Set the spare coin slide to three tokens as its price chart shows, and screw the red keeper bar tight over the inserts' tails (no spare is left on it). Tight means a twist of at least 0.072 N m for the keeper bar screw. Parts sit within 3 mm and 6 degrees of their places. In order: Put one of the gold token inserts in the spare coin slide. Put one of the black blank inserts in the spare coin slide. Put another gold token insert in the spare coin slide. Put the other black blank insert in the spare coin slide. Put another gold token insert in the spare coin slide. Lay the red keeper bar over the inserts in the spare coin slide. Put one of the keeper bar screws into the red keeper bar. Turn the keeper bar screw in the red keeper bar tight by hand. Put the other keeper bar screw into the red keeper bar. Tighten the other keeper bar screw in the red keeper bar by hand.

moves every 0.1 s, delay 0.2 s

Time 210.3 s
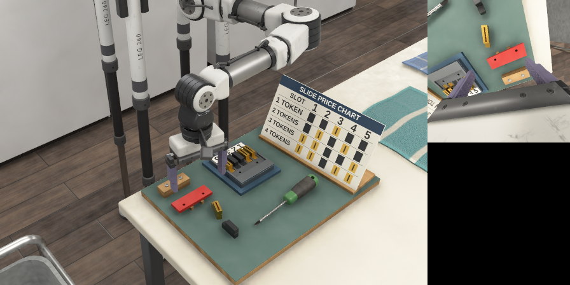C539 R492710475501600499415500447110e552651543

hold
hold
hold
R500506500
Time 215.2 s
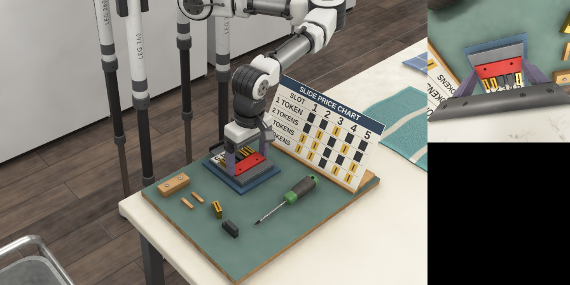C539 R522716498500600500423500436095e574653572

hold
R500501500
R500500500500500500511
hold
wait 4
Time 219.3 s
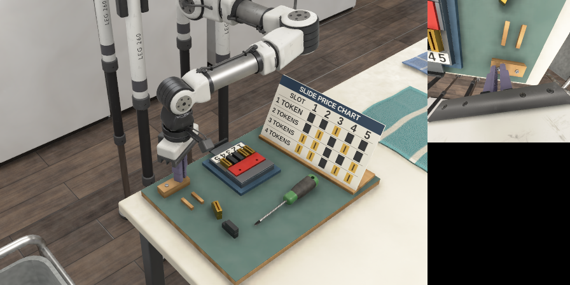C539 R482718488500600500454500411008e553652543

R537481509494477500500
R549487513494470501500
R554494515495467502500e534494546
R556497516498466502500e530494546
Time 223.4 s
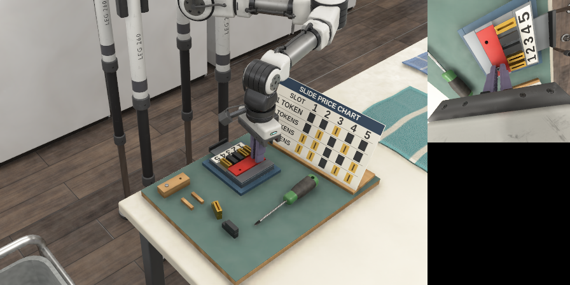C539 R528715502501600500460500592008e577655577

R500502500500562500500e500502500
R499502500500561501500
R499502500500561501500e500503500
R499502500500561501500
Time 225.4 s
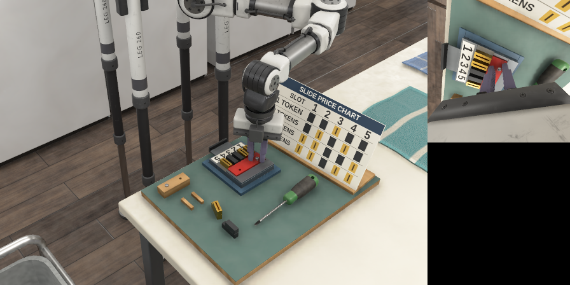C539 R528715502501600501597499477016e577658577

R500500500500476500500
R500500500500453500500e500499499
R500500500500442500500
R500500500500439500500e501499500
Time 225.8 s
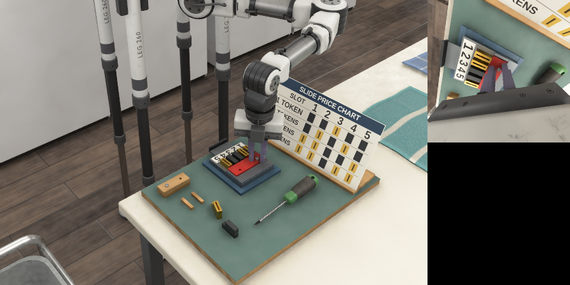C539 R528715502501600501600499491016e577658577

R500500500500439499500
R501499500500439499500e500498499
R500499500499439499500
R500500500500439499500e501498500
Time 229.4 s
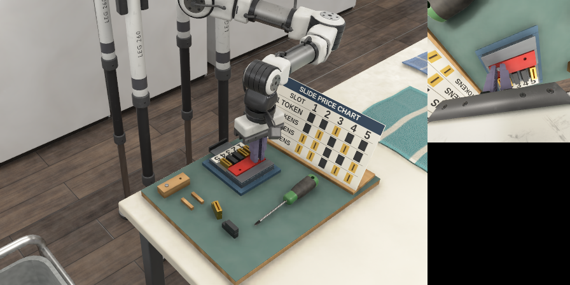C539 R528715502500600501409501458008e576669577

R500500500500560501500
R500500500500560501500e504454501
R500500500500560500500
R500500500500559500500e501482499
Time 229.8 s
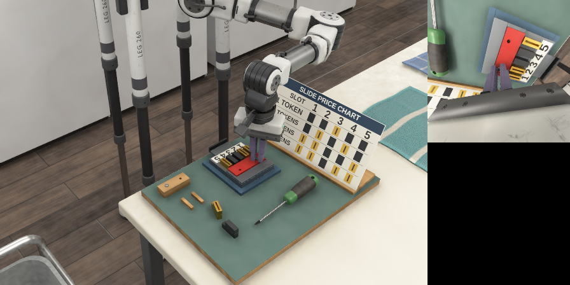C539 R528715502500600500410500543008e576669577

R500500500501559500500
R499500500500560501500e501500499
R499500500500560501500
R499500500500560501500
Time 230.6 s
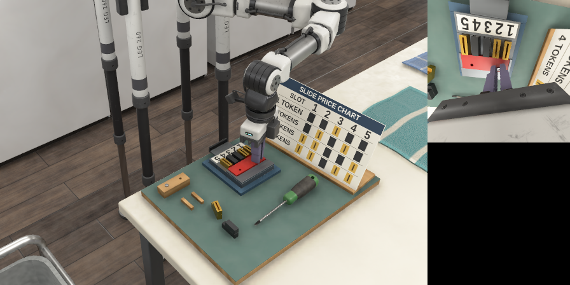C539 R528715502500600500558499581008e577658577

R499500500501560501500e500500499
R499500500500557501500
R499499500500541501500
R500499500500523500500
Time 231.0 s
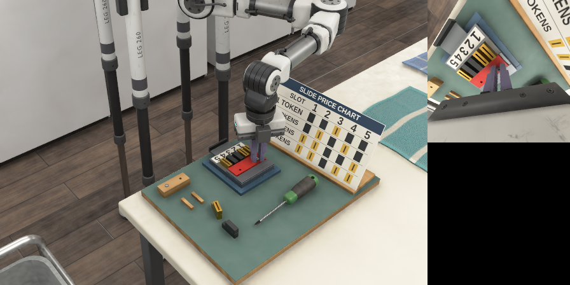C539 R528715502500600501600499508008e577658577

R500499500500510500500
hold
hold
hold
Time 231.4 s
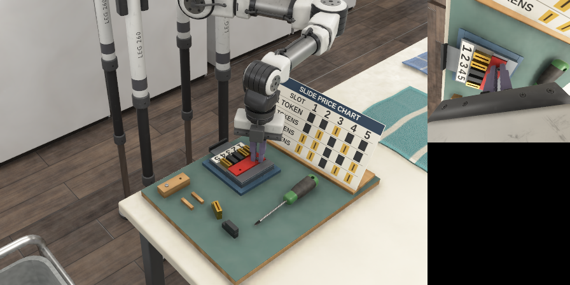C539 R528715502501600501597500477008e577659577

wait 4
R500498500500500500510
R500498500500500500508
hold
hold
R500501500500486500500e500497499
R500501500500463500500
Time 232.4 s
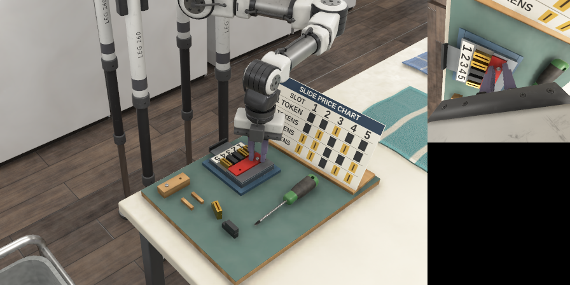C539 R528714502500600501597500477018e577659577

R500500501500446500500e500499500
R500500501500440500500
R500500500500439499500e500499499
R500500500500439499500e500498499
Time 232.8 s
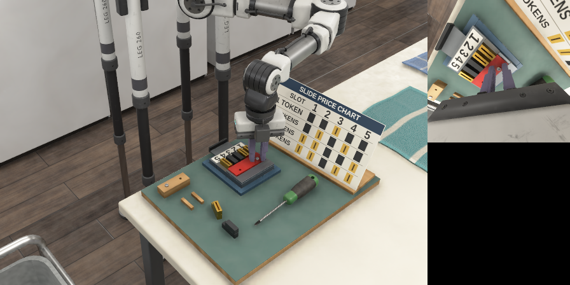C539 R528714502500600501597500522016e577658577

R500500500500439499500e500497500
R500500500500439500500
R500500500500440500500e501498499
R500500500500440499500
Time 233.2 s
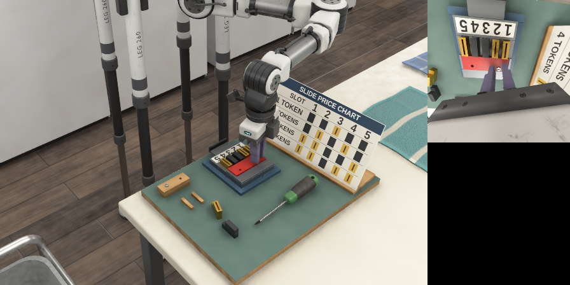C539 R528714502500600501543499590016e577658577

R500500500500439499500e500498499
R499500500499439499500
R500500500500439499500
R500500500500439500500
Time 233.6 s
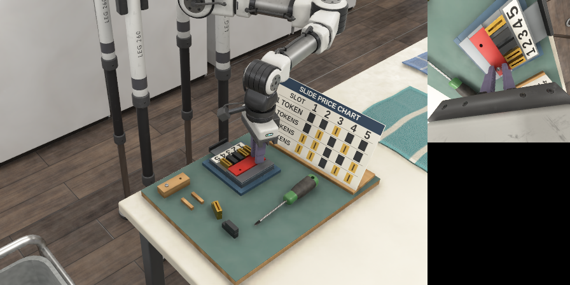C539 R528715502500600501458499591016e577657577

R500500500500439500500
R500500500500440499500
R500500500500440499500
R500500500499439500500
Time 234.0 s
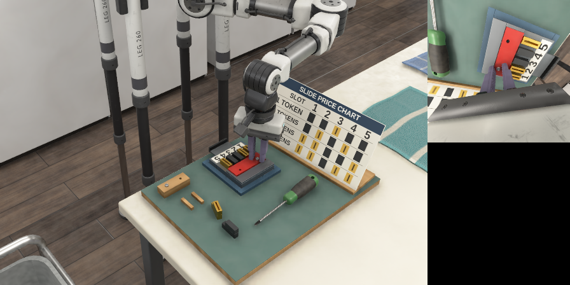C539 R528714502500600501403500524016e577659577

R500500500499439500500
R500500500500439500500
R500500500500439500500
R500500500500439499500
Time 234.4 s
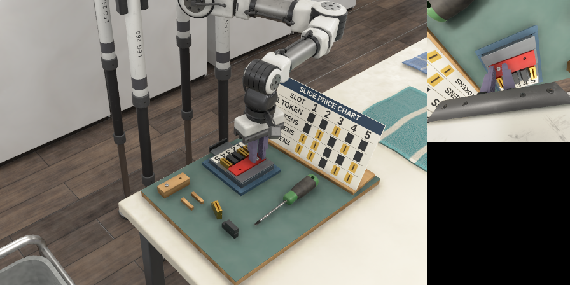C539 R528714502500600500420500439016e577662578

R500500500500439499500
R500500500500440500500
R500500500500453500484
R500500500500476500500
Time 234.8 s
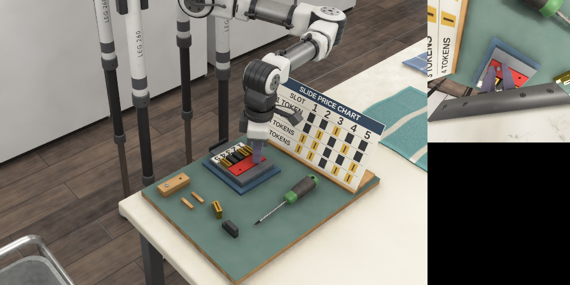C539 R528714502501600501498501400016e576666577

hold
hold
hold
hold
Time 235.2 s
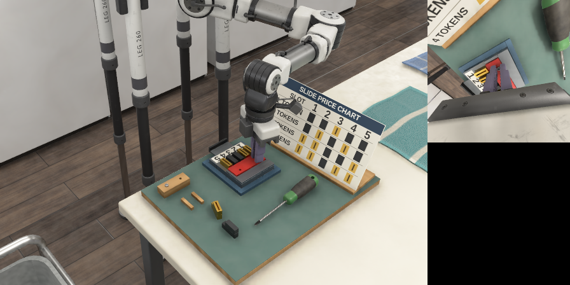C539 R528714502500600501540500408008e576668577

R500500500500513500500
R500500500500536500500
R500500500500553500500
R500500500500559500500
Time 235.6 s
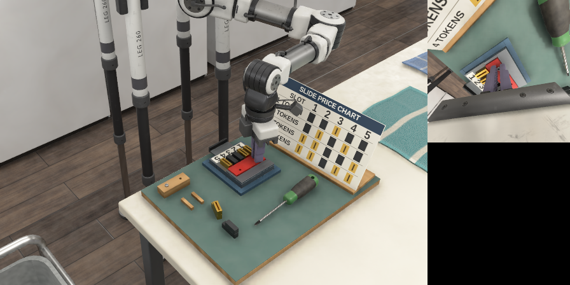C539 R528714502500600501526500404008e576668577

R500500500500560501500
R500500500500560501500
R500500500500559500500
R500500500500559500500
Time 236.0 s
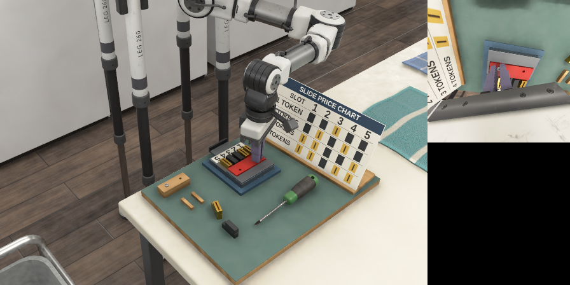C539 R528714502500600500444500417008e576668577

R500500500500560500500
R500500500501560500500
R500500500501560500500
R500500500500559501500
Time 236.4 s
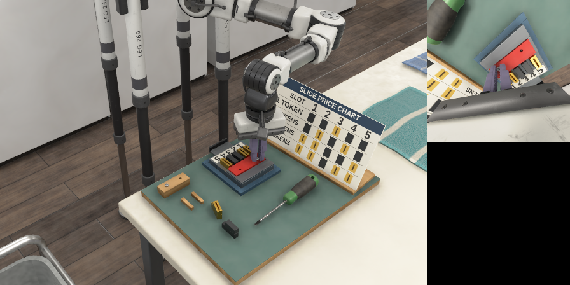C539 R528714502500600500401500490008e576668577

R500500500500559501500
R500500500500560501500e504456501
R500500500500560500500
R500500500500559500500e501483499
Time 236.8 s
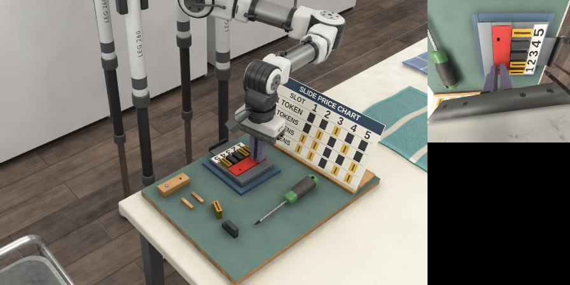C539 R528714502500600501428500570008e576668577

R500500500500560500500
R499500500500560501500e500500499
R499500500500559501500
R499500500500559501500e500501499
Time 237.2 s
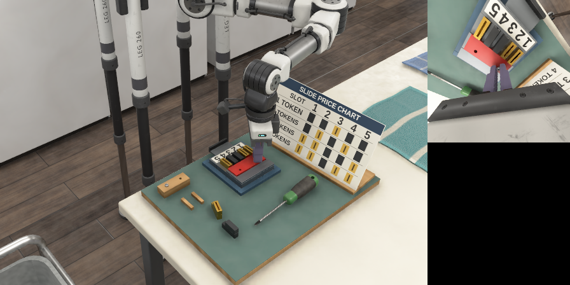C539 R528715502501600500508500600008e577658577

R500500500500560501500
R500500500500560500500e500501500
R500500500500560500500
R499500500501560501500e501499500
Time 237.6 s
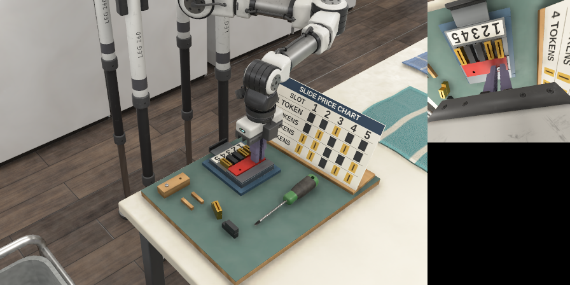C539 R528715502500600500581500558008e577658578

R500500500501549501500
R500500500500531500500
R500500500500516500500
hold
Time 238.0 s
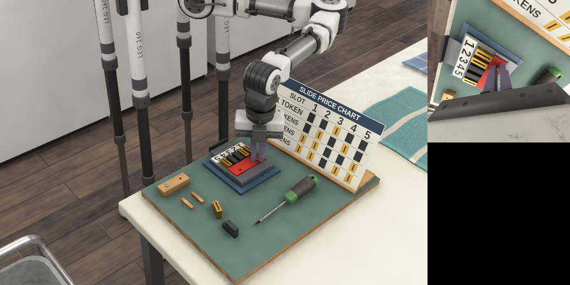C539 R528715502500600501599500486008e577658577

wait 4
R500501500
hold
hold
R500501500500500500510
R500501500500500500508
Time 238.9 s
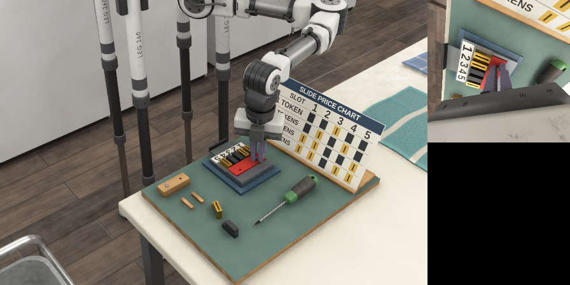C539 R528715502501600501597500477008e577658577

hold
hold
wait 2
R500500500500487500500
R500500500500463500500e501498501
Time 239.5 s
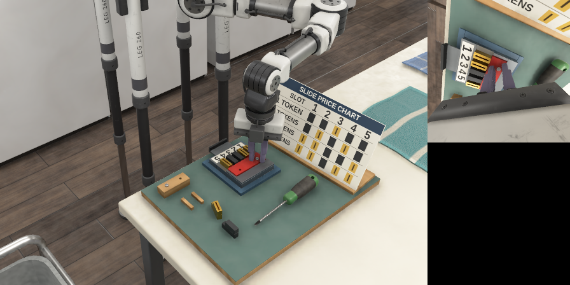C539 R528715502501600501597500477016e577658577

R500500500499446500500
R500499500500440499500e501498501
R500499501500439499500
R500500500500439499500e501498499
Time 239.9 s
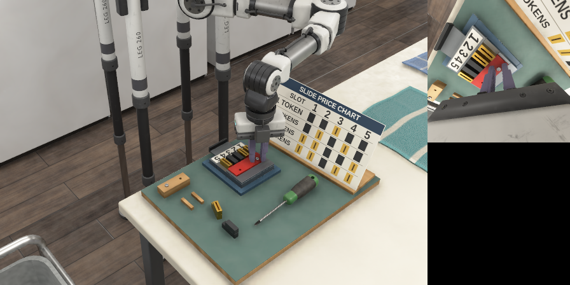C539 R528715502500600501597500522016e577658577

R500501500500440500500
R500500500500440500500e500499499
R500500500500439499500
R500500500500439499500e500497499
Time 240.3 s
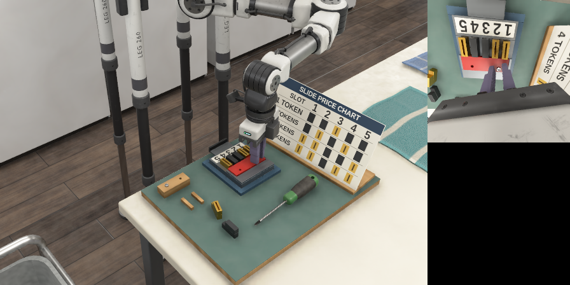C539 R528715502500600501544499590016e577658577

R500500500499439499500
R501500500499439499500e501498500
R500500500500439500500
R500500500500439500500
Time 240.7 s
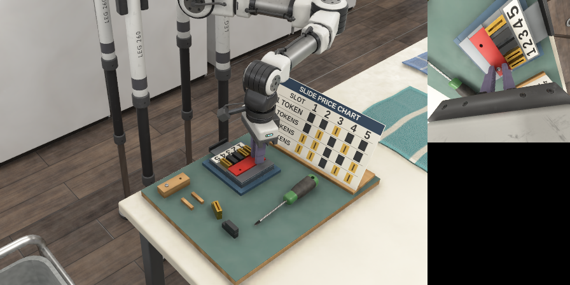C539 R528715502501600501458500591016e577658577

R500500500500439500500
R500500500500440500500
R500500500500440500500e501490499
R500500500500439499500
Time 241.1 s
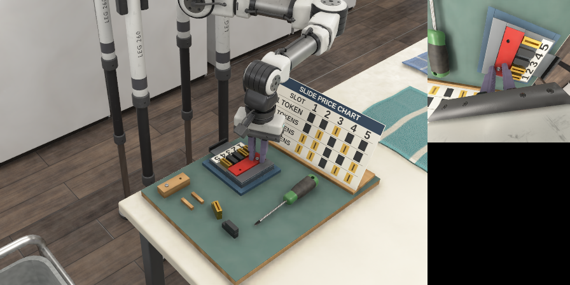C539 R528715502500600501403500524016e577659577

R500499500500439499500e500493500
R499500500500439500500
R500500500500439500500e500498500
R500500500500439499500
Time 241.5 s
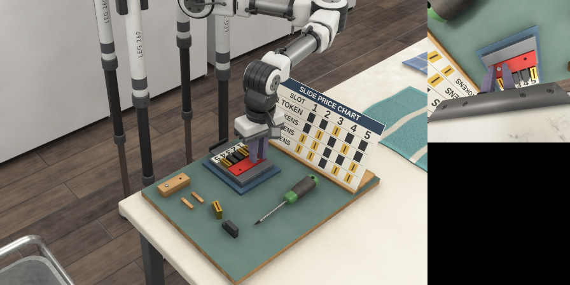C539 R528715502500600501420501440016e577657577

R500500500500439499500
R500501500499440500500
R501500500499453500484
R500500500500476500500
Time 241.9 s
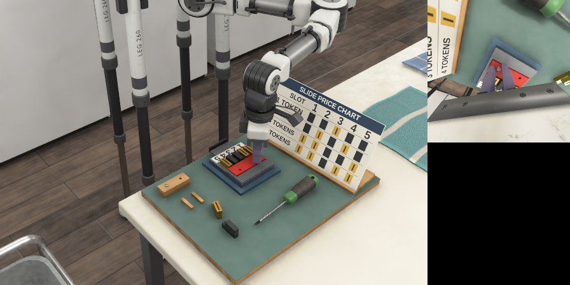C539 R528715502501600501497501400016e577657577

R500500500
R500500500
hold
hold
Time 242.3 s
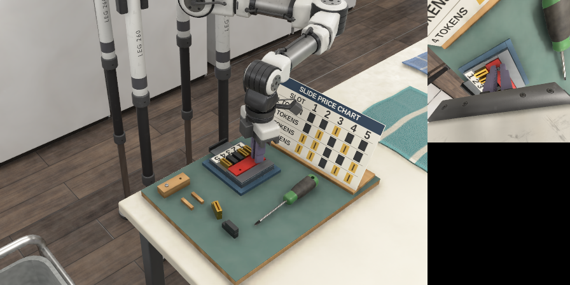C539 R528715502500600501540501408008e577658578

R500500500500513500500
R500500500500536500500
R500500500500553500500
R500500500500559500500
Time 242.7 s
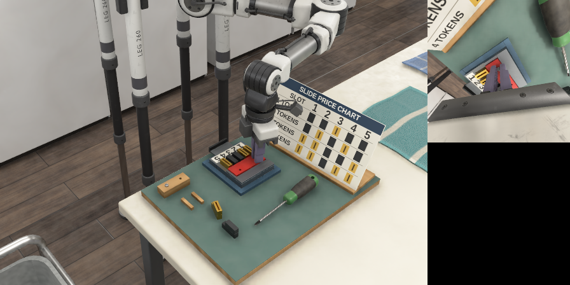C539 R528715502500600501526501403008e577658578

R500500500500560500500
R500500500500560501500
R500500500501559501500
R500500500501559500500
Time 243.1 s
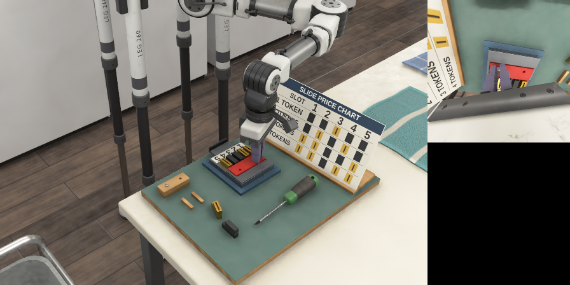C539 R528715502501600500444501417008e577660578

R500500500500560500500
R500500500500560500500e501482500
R500500500500560501500
R500500500500560501500
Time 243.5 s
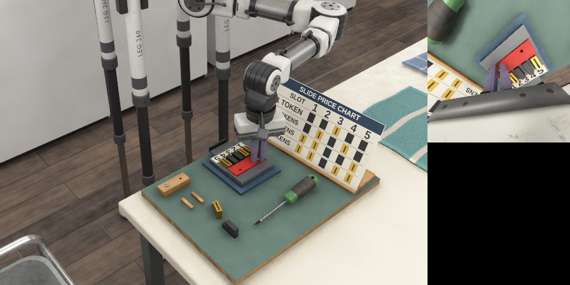C539 R528715502500600501401500490008e577662577

R500500500500559500500e501499500
R500500500500559500500
R500500500500560500500e500499499
R500500500500560501500
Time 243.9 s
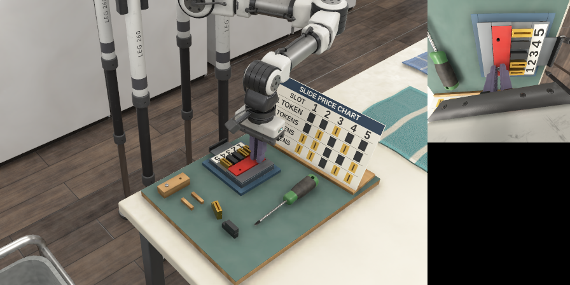C539 R528715502500600501428500570008e577658577

R500500500500560501500e501499499
R500500500500559500500
R500500500500559500500
R500500500500560500500e500501500
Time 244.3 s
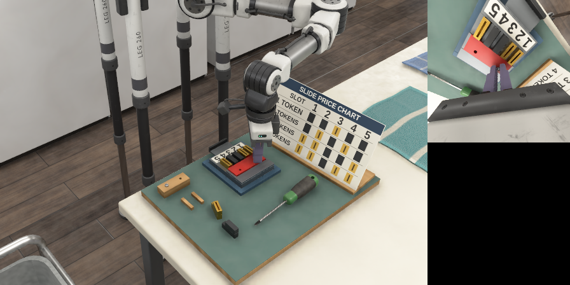C539 R528715502500600501508499600008e577658578

R500499500500560501500
R500499500501560501500e500499499
R500499500500559500500
R500499500500559500500e500498499
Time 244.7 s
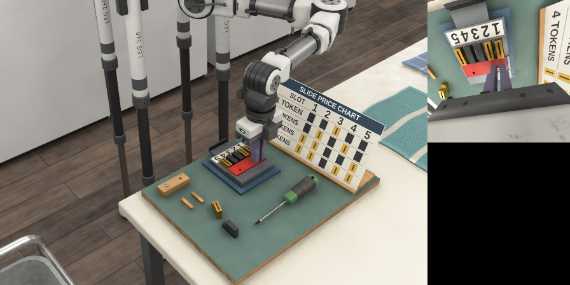C539 R528715502500600501581500558008e577658578

R500499500500550501500
R500499500500532501500
R500499500500516500500
hold
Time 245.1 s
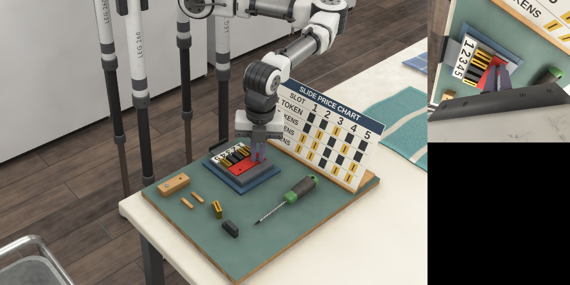C539 R528715502500600501599500485008e577658577

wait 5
R500498500
hold
hold
R500498500500500500510
R500498500500500500508
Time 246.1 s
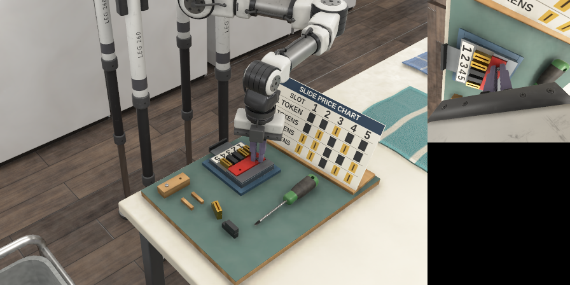C539 R528715502500600501597500477008e577659577

hold
hold
R500501500500487500500
R500501500500463500500e501498500
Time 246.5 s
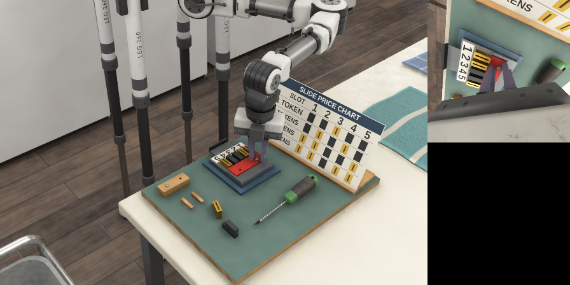C539 R528714502500600501597500477016e577658577

R500501500500446500500
R500500501500440499500e500498499
R500500501500439499500
R500500500500439499500e500498499
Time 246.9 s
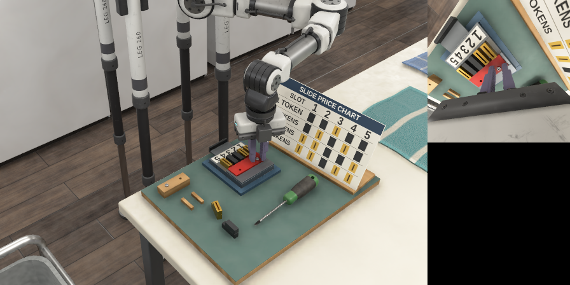C539 R528715502500600501595500533016e577658577

R500500500500439500500
R500500500499439500500e500498500
R500500500499439499500
R500500500500440499500e500497499
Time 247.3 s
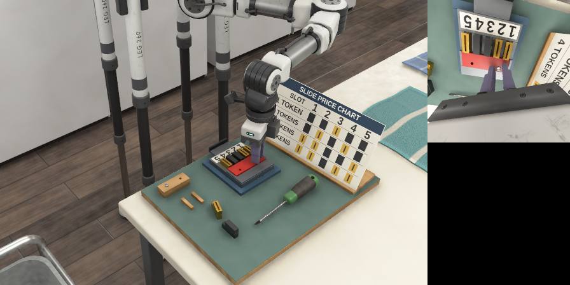C539 R528715502500600501534499594016e577658577

R500500500500440500500
R500500500500439500500
R500500500500439500500
R500500500500439499500
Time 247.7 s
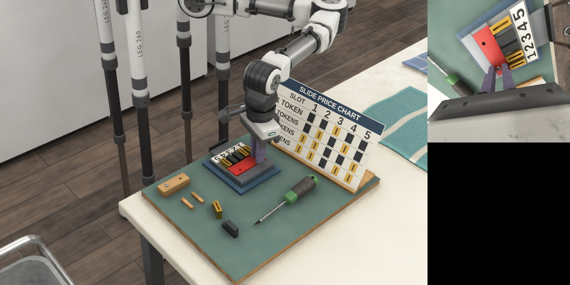C539 R528715502500600500448500586016e577658578

R500500500500439499500
R499500500500439500500
R500500500500439500500
R501500500500440500500
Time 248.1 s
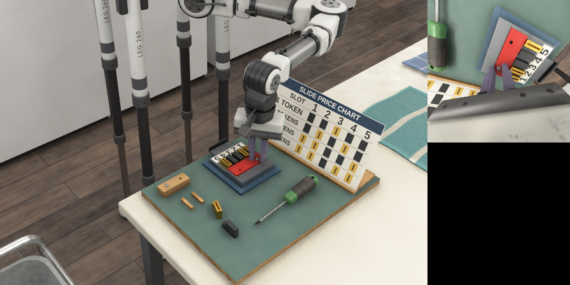C539 R528715502501600501401500513016e577660577

R500500500500440499500
R500501500500439499500
R500500500500439499500
R500500500499439500500
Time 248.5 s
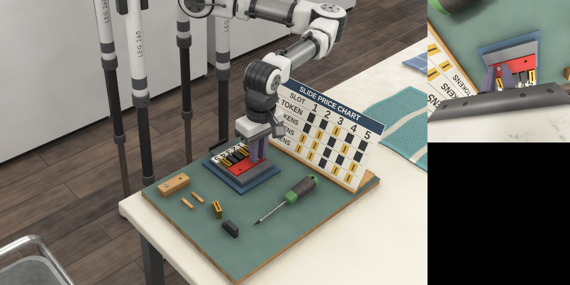C539 R528715502501600501427501431016e577663577

R500500500499439500500
R500500500500439500500
R500500500500453500484
R500500500500477500500
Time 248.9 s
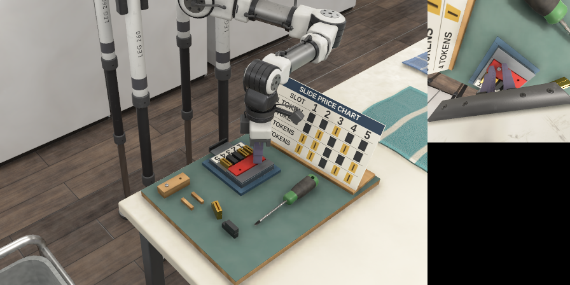C539 R528715502500600500508500400016e576667577

R500500500
R500500500500499500500
Re503441500
Re503441500
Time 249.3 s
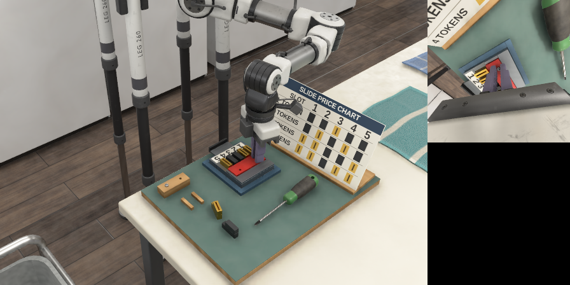C539 R528715502500600500539500408008e576670577

R500500500500513500500
R500500500500535500500
R500500500500551500500
R500500500500556500500
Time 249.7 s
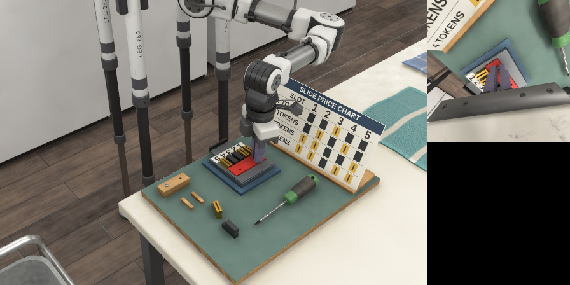C539 R528715502500600500526500404007e576670577

R499500500501556500500
R499500500501557500500
R500500500500557501500
R500500500500557501500
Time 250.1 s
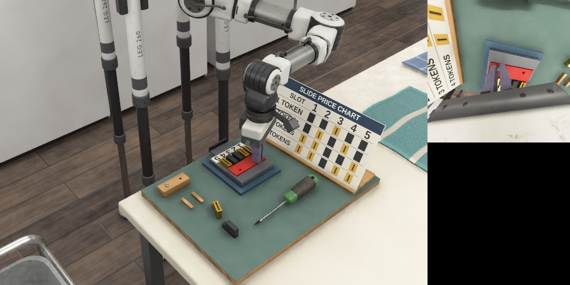C539 R528715502501600501448501414007e576669577

R500500501500557500500
R500500501500557500500
R500500501501556500500
R500500501501556500500
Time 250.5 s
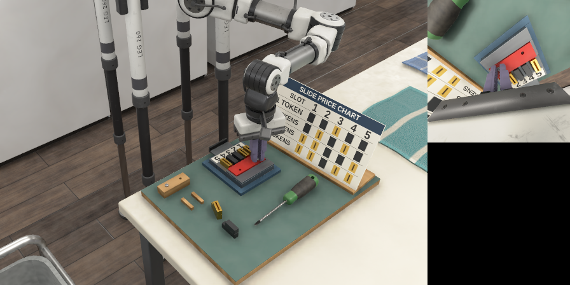C539 R528715502500600500402500481007e576669577

R500500501501557500500e504452500
R500500501501557501500
R500500501500556500500e501481500
R500500500500557500500
